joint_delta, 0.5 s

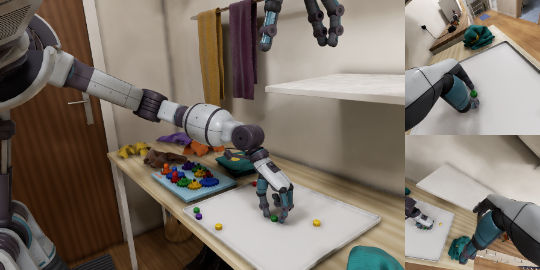R joints 127 77 -93 124 80 -80 48, 566 -352 525, 0 0 -100, 100 0 0, 119, tips 21 -14 152, 30 130 154, 6 130 155. L joints 70 21 -84 84 71 -44 -8, 644 -151 24, -7 -4 -100, -37 93 -1, 16, tips 21 -33 153, 23 -83 155, 9 -54 93. Torso joints 549. Camera 165 -845 518, 35 90 -26, 92 -38 -8

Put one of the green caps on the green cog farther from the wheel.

Rt500500500i500500500 L500500500499500500500489t500493500i501509500m500499499
